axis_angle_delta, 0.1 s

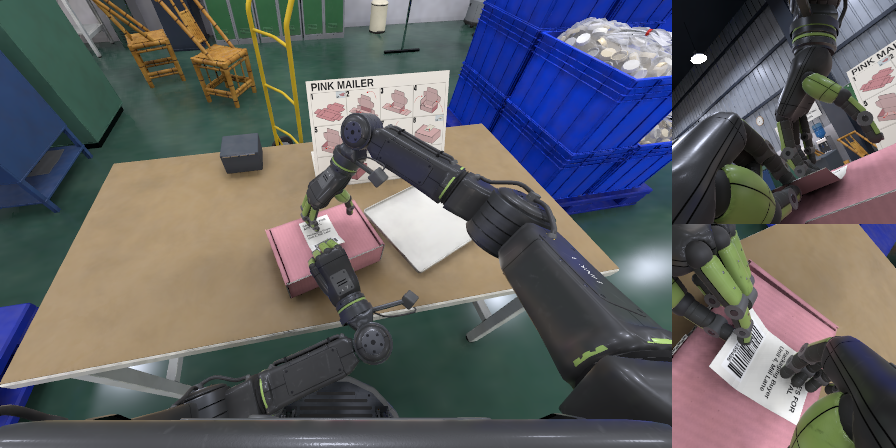R 501 8 896, 5 -16 -99, -38 91 -16, 74, tips 15 2 124, 21 91 125, 4 90 125, -12 92 122, -28 93 108. L 419 20 895, 80 32 -50, -40 -33 -86, 0, tips 16 -41 123, 17 -52 124, 6 -45 62, -10 -42 56, -22 -42 51. Base. Head 0 52. Camera 96 -1 1393, 61 0 -79, 0 -100 0

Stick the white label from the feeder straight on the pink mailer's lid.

right position: 0.0 -0.2 -0.6; rotation: -0.99 0.06 -0.16 1.0; gripper: 7.5; thumb: 0.0 0.0 0.0; index: 0.0 0.0 0.0; middle: -0.1 0.3 0.1; ring: 0.0 0.0 0.0; little: 0.0 0.0 0.0
left position: 0.0 0.0 0.0; gripper: 0.0; thumb: 0.3 -0.8 -0.3; index: 0.1 0.9 -0.4; middle: 0.0 0.0 0.0; ring: 0.0 0.0 0.0; little: 0.0 0.0 0.0
head: 0.1 0.0
